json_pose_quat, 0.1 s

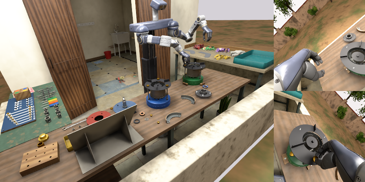R 340 144 225, 0 -1 -100, 85 53 -1, 6, tips 15 36 125, 24 57 126, 6 57 125, -10 41 66, -22 39 60. L 373 412 425, 0 -1 -100, -100 10 0, 22, tips 15 -28 124, 24 -65 125, 6 -65 125, -10 -41 65, -22 -39 59. Base. Camera 1405 -1134 782, -76 45 -47, 55 83 -9
{"right": {"position": [0.340, 0.144, 0.225], "rotation": [0.000, 0.487, 0.873, -0.003], "gripper": 0.006, "thumb": [0.015, 0.036, 0.125], "index": [0.024, 0.057, 0.126], "middle": [0.006, 0.057, 0.125], "ring": [-0.010, 0.041, 0.066], "little": [-0.022, 0.039, 0.060]}, "left": {"position": [0.373, 0.412, 0.425], "rotation": [0.003, 0.671, -0.741, 0.001], "gripper": 0.022, "thumb": [0.015, -0.028, 0.124], "index": [0.024, -0.065, 0.125], "middle": [0.006, -0.065, 0.125], "ring": [-0.010, -0.041, 0.065], "little": [-0.022, -0.039, 0.059]}, "base": [0.000, 0.000, 0.000]}

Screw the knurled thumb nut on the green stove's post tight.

{"right": {"position": [0.339, 0.144, 0.226], "rotation": [0.000, 0.301, 0.954, -0.001], "thumb": [0.016, 0.036, 0.125], "index": [0.024, 0.056, 0.125], "middle": [0.006, 0.058, 0.125], "little": [-0.021, 0.039, 0.059]}, "left": {"position": [0.372, 0.413, 0.425], "rotation": [0.004, 0.671, -0.742, 0.000], "index": [0.024, -0.066, 0.125], "little": [-0.021, -0.039, 0.059]}}
